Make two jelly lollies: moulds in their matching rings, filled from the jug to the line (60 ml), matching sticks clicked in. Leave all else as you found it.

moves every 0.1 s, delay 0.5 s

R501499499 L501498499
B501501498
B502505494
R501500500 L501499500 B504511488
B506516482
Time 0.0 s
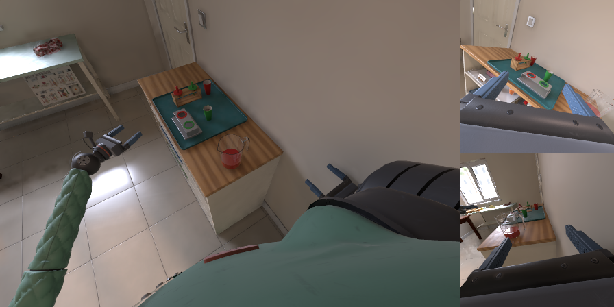C555 R586663343446507584584494555110e583653176 L391656393548507588587485453110e370664220

B508521476
B510526471
B513531464
B515535460
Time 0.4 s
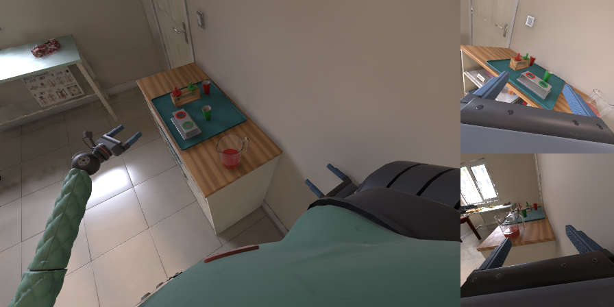C555 R586664343446507584584494555110e582653176 L390656393548507588587485454110e369664220

B516539456
B518544450
B520547445
B521549442
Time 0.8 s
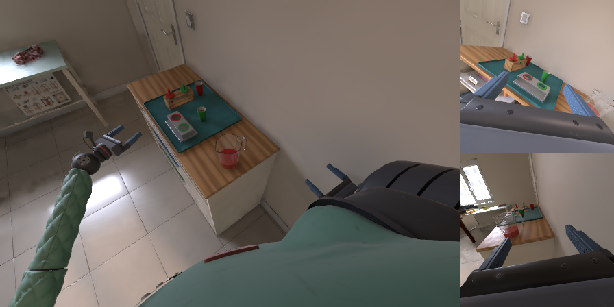C555 R586664344446507584584494555110e582653177 L390656393548507588587485454110e369664220

B522551440
B524555437
B525556435
B526558432
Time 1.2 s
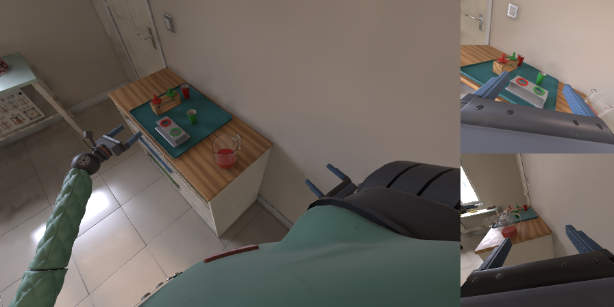C555 R586664344446507584584494555110e582653177 L390656393548507588587485453110e369664220

B526559432
B526560431
B527560430
B526559431
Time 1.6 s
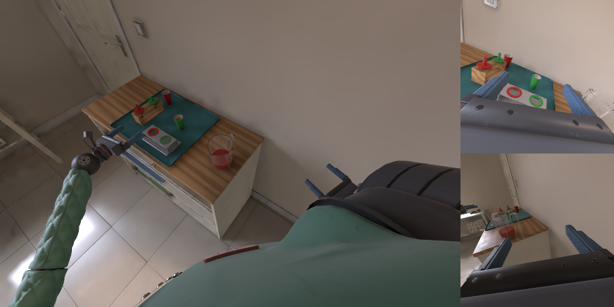C555 R586664344446507584584494555110e583653177 L390656393548507588587485453110e370664220

B526559431
B525557433
B524554438
B523553439
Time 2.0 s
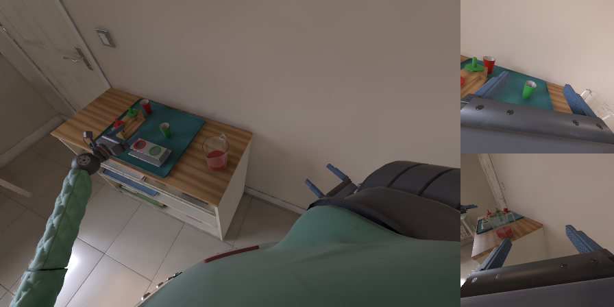C555 R586663344446507584584494555110e583653177 L391656393548507588587485453110e370664221

B522550441
B520547446
B518544450
B517539454
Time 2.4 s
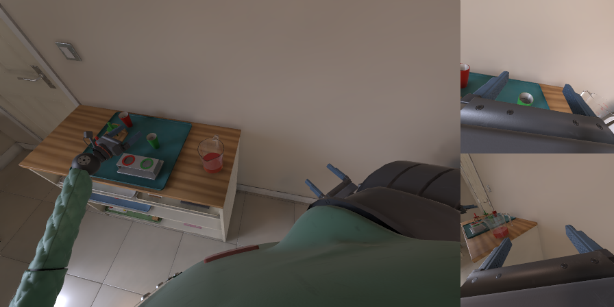C555 R586663344446507584584494555110e584653177 L391656393548507588587485453110e371664220

B515535459
B513532464
B511527470
B509522475
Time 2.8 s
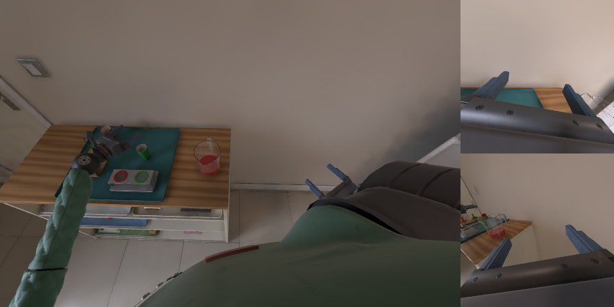C555 R587663343446507584584494555110e584653177 L391656393548507587587485453110e371664220

B506516481
B504511487
B502506493
hold
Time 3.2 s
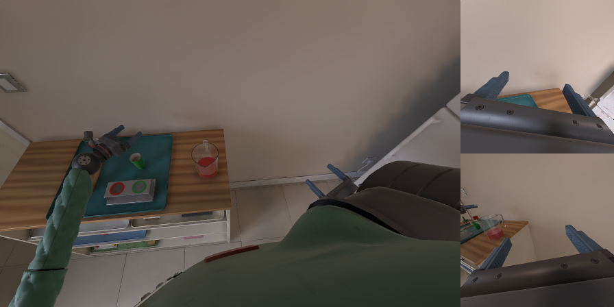C555 R587663343446507584584494555110e584653176 L391656393548507587587485453110e371664220

hold
hold
hold
hold
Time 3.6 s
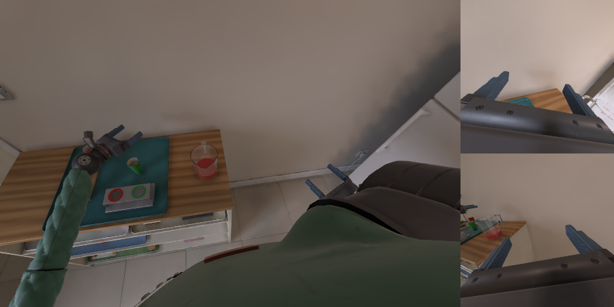C555 R587663343446507584584494555110e584653176 L392656393548507587587485453110e371664220

L501500497498501502500
L501501494496502504492
L501502489494504507500
L502504485491506510500
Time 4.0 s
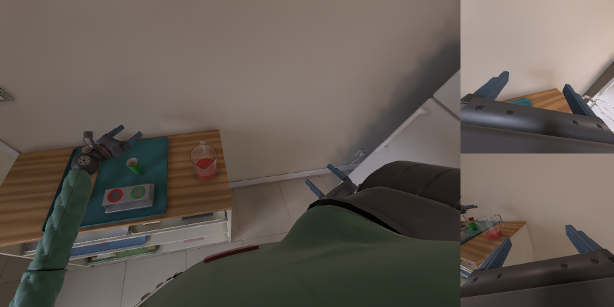C555 R586663343446507584584494555110e583653176 L390656393548507587587485453110e370664220

L501505483490507511500
L501507482489507512489
L501508483489507512500
L500507483489507512500
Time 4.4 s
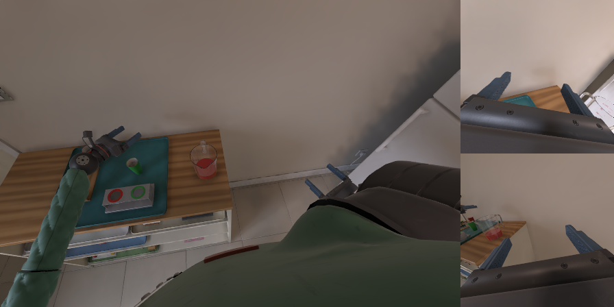C555 R586663343446507584584494555110e583653176 L391658390550515585586487451102e364660218

L500509483489507512500
L500509483488507512489
L500508484489507512500
L500509484489507512500
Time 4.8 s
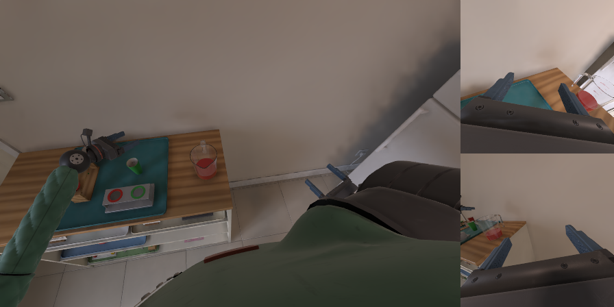C555 R586663343446507584584494555110e583653176 L391660384553534577584493445091e354651217

L500509485489507512500
L499508486488508512500
L500507487489507512500
L499507487489507512500
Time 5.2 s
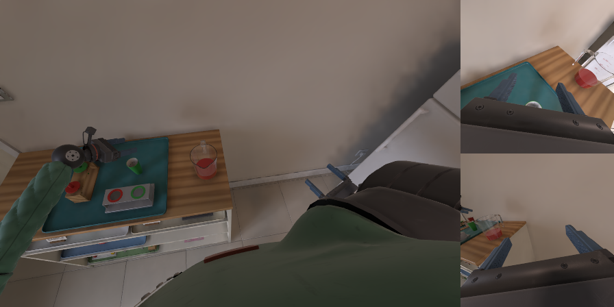C555 R586663343446507584584494555110e583653176 L390665376552558563578498437080e343640218

L499506488491505509500
L499505489494503506500
L501503492497502504500
L501502495
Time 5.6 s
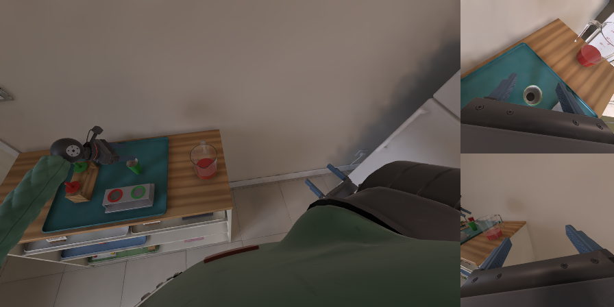C555 R586663343446507584584494555110e583653176 L390670370546576546571500429080e338634222

hold
L501499499
hold
hold
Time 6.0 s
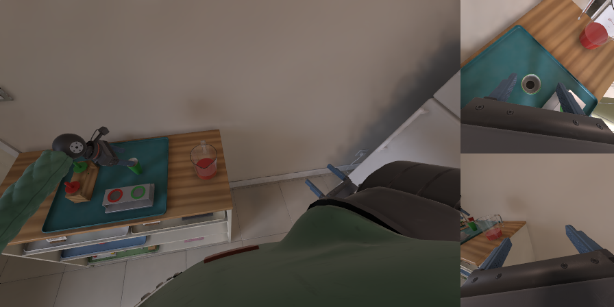C555 R586663343446507584584494555110e583653176 L389673366540584536567500425080e336631224

hold
L502498499
L503497499
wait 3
L501501501
L501505504500500500492
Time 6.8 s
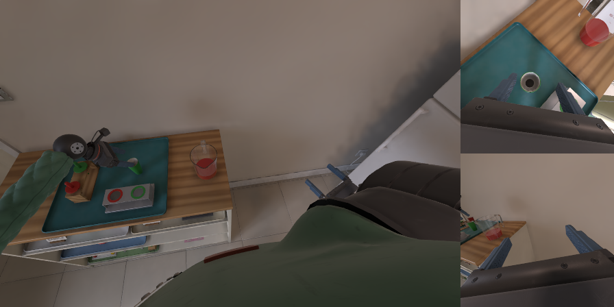C555 R586663343446507584584494555110e583653176 L389673365540584536566500425080e336631224

L501512508
L501518510e506506511
L502523509
L502525506
L502524502500500500500
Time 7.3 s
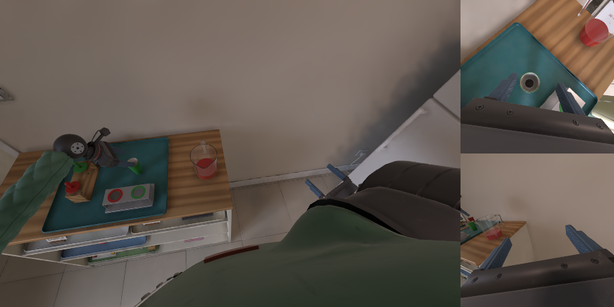C555 R586663343446507584584494555110e583653176 L389674366540584536566500425080e336632225

L502520500
L503513500
L502507501
hold
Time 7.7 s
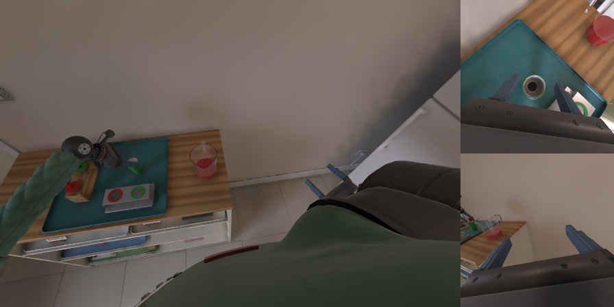C555 R586663343446507584584494555110e583653176 L389683370541584536566500425072e340635228

hold
L501498499500500500477
hold
hold
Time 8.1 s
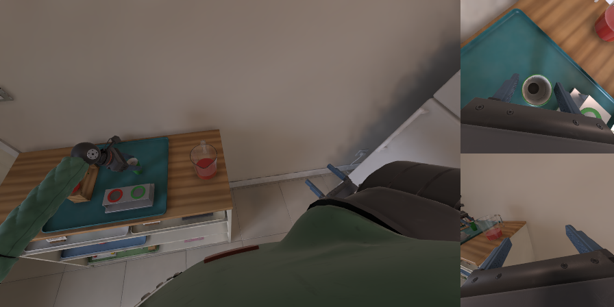C555 R586663343446507584584494555110e583653176 L390691370541584536566500425072e342638228

hold
hold
L501498500500500500496
hold
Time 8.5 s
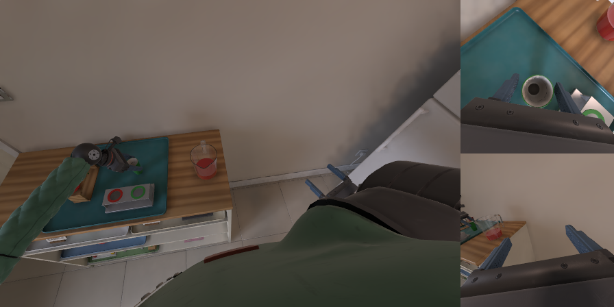C555 R586663343446507584584494555110e583653176 L390691370541584536566500425059e342638228

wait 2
L501494499
L502489498
L503481495500499501500
L505473489500498500500
L509466480500496500500e488488484
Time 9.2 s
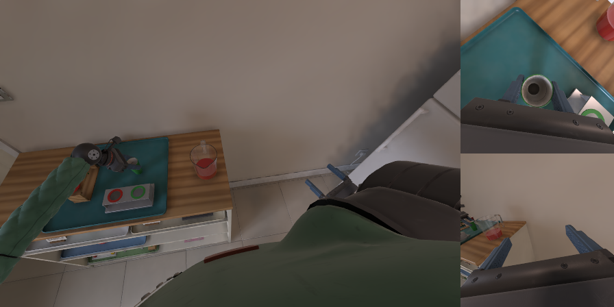C555 R586663343446507584584494555110e583653176 L390691370541584536566499425053e342638228

L512465472500494500500e487487478
L514470467500493500500e489489473
L515479463500493500500
L515490461500493500500
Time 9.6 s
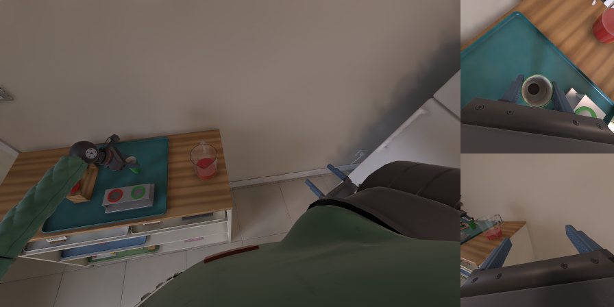C555 R586663343446507584584494555110e583653176 L390684368540584536568500426053e340635225

L516499460500492499500
L515504465500493499500
L513507469500495500500
L510506478
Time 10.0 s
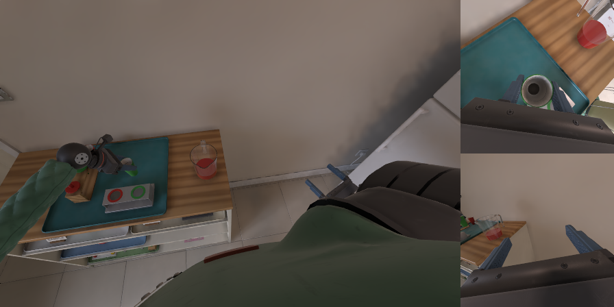C555 R586663343446507584584494555110e583653176 L395672355536584541575500434053e335630214

L506504486499499500500e505504487
L504501493499499500500e508509492
L502500498e507510495
Le504506498
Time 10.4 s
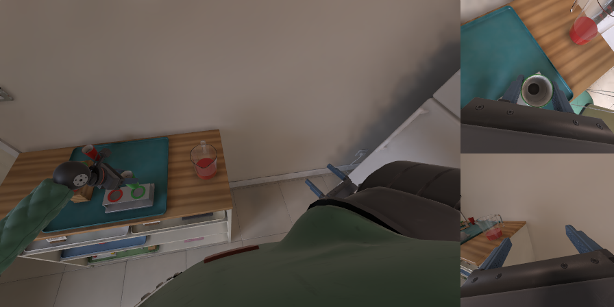C555 R586663344446507584584494555110e583653177 L401673340532584544581500441053e334629200

hold
hold
hold
L502501499e504505498
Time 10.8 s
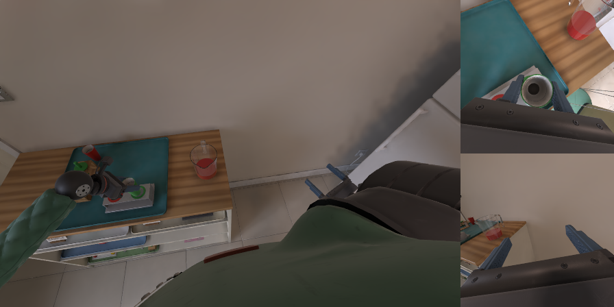C555 R586664344446507584584494555110e583653177 L403675336532584544582499443053e337632196

L502503500501500501500e509511496
L502508500e515518495
L502511500e520522493
L502516499e523524492
L501518499e517517494
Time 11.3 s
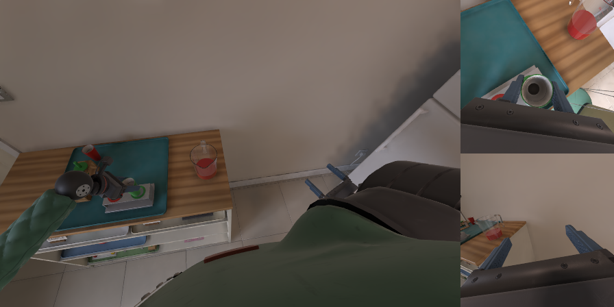C555 R586663344446507584584494555110e583653177 L403675336531584544582499443053e338633196

L502523499e510511496
L501522500
L501516500500500501496
L502507500
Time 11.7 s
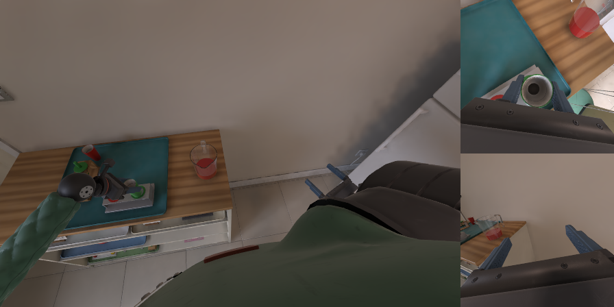C555 R586664344446507584584494555110e583653177 L403679336531584545582500442053e346642193

L502501500
L502499499500500500500
hold
hold
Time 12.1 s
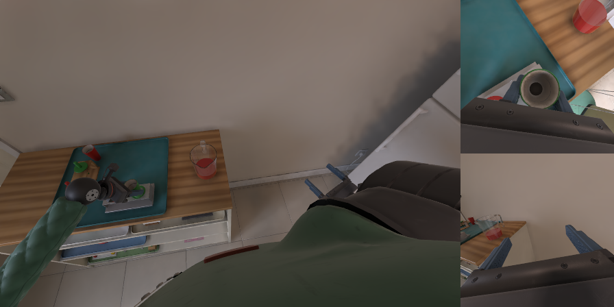C555 R586663344446507584584494555110e583653177 L402687336531584545582500442049e348645192

L501499500500500500496
L501499500
hold
L501497499
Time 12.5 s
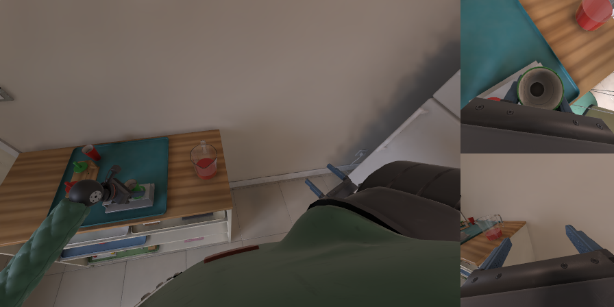C555 R586663344446507584584494555110e583653177 L403688336531584545582501442049e349645192

L501496499
L501496500
L500495502
L499495504
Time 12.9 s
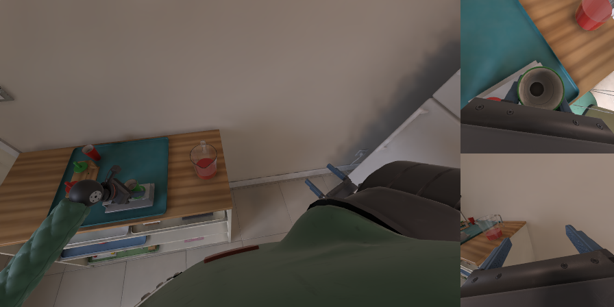C555 R586663344446507584584494555110e583653177 L403688336531584545582501442047e349645192

L498497505
L498498504
L499498503
L500499501
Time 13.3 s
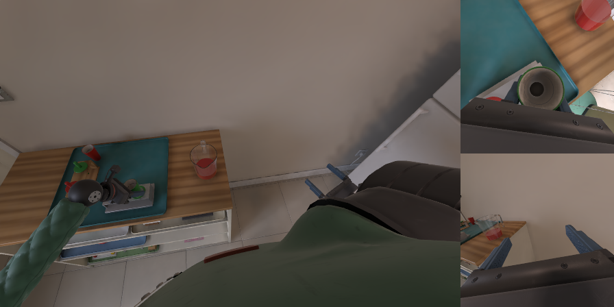C555 R586663344446507584584494555110e583653177 L403688336531584545582501442047e349645192

L501499500
hold
hold
hold
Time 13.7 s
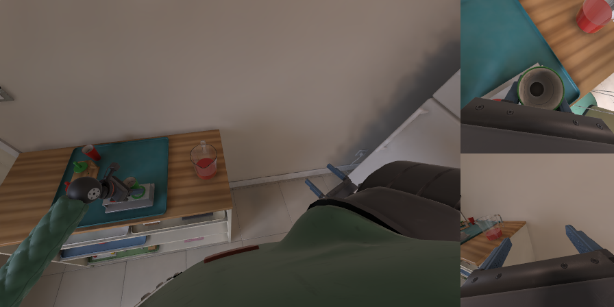C555 R586663344446507584584494555110e583653177 L401687338531584545582501442047e348645194

L501499499501500501500
L501500500502500501500
L501501500503500502500e505504496
L500501500503500502500e510509494
L501503499502500502500e513511494
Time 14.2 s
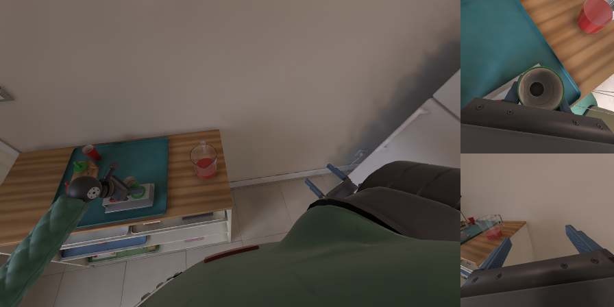C555 R586663344446507584584494555110e583653177 L401687338531584545582501442047e349645194

L501505499e512511496
L501504500e508507498
L500502500
L501500500
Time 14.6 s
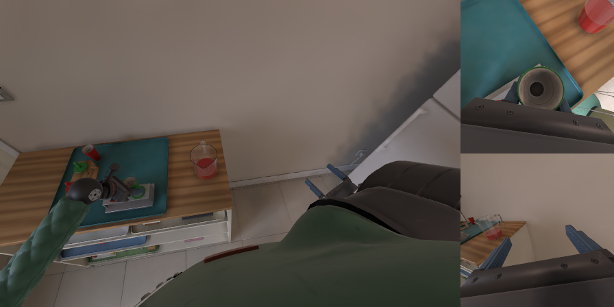C555 R586663344446507584584494555110e583653177 L401688338529583548582505442047e351647192

L502500500501500500504
hold
L501498499
hold
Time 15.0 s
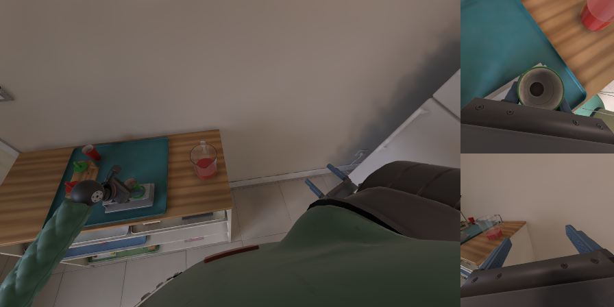C555 R586663344446507584584494555110e583653177 L401690339528583548582506442047e354650191

L501499499500500500503
hold
L501498500500500500503
L501498500
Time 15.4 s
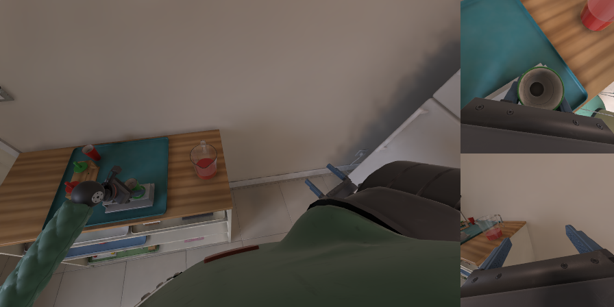C555 R586663344446507584584494555110e583653177 L401690339528582549582506443051e354650190

hold
hold
L501499499500500501517
hold
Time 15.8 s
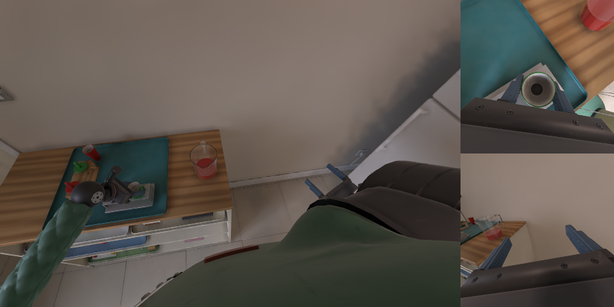C555 R586663344446507584584494555110e583653177 L401690339528582549582506443057e354650190

hold
hold
L502495500
L502490500
L500481500
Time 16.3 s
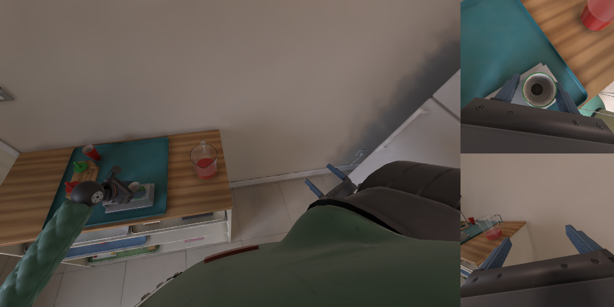C555 R586663344446507584584494555110e583653177 L401690338528583549582507443074e354650190

L498471501499499500500
L493464505
L486461511499498500500e486489517
L477468517498497500505e485489521
L468478523497496500500
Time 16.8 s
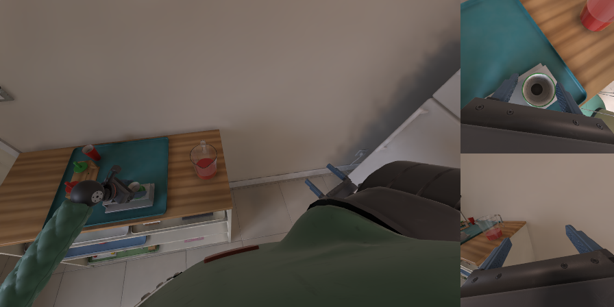C555 R586663344446507584584494555110e583653177 L401688339528583549582507443074e354650191

L462488527497496500500
L460494529498496501500
L458497530498496501500
L457499531497496501500
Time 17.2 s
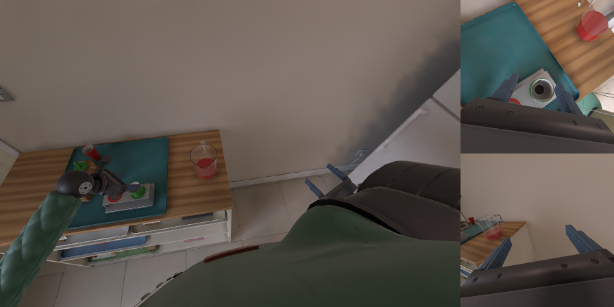C555 R586663344446507584584494555110e583653177 L397675341527583548583506444074e350647195

L458499530497496501500e494493529
L458498530498496501500e494492529
L459498529498496501500e496493530
L461500528498496501500
